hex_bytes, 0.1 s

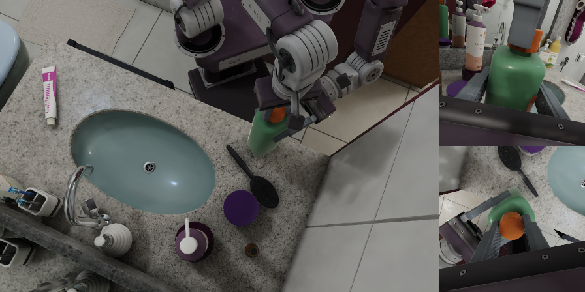R 125 715 255, 0 100 0, -98 0 -22, 37. L 120 788 251, -86 11 -51, -51 0 86, 67. Camera 1005, 0 97 24, 100 0 0

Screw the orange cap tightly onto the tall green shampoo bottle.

8018008127FF7FC8B9C0E80080080080080080079E
